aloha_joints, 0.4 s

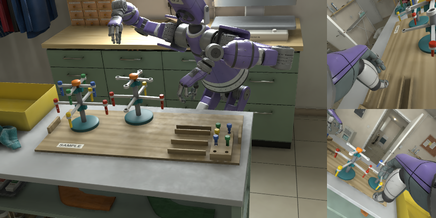R joints 149 108 -77 127 120 -69 -9, 354 -322 305, 31 22 -93, 76 53 38, 46, tips 15 16 124, 24 77 125, 6 77 125, -10 40 66. L joints 144 83 -98 126 87 -62 28, 463 259 192, 5 -8 -100, -94 34 -7, 27, tips 15 -26 124, 23 -68 125, 7 -68 126, -10 -40 66. Torso joints 381. Base. Camera 1511 1238 934, -59 -65 -48, -70 71 -9
[2.520, 1.444, -1.716, 2.198, 1.515, -1.088, 0.483, 0.28, 0.015, -0.026, 0.124, 0.023, -0.068, 0.125, 0.007, -0.068, 0.126, -0.010, -0.040, 0.066, 2.608, 1.893, -1.347, 2.213, 2.088, -1.209, -0.163, 0.48, 0.015, 0.016, 0.124, 0.024, 0.077, 0.125, 0.006, 0.077, 0.125, -0.010, 0.040, 0.066, 0.381, 0.000, 0.000, 0.000]

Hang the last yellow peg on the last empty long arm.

[2.428, 1.546, -1.727, 1.980, 1.881, -1.020, -0.265, 0.29, 0.014, -0.026, 0.124, 0.023, -0.067, 0.126, 0.007, -0.068, 0.126, -0.010, -0.040, 0.066, 2.608, 1.892, -1.347, 2.213, 2.087, -1.210, -0.163, 0.48, 0.014, 0.016, 0.124, 0.024, 0.078, 0.125, 0.006, 0.077, 0.125, -0.010, 0.040, 0.065, 0.381, 0.000, 0.000, 0.000]
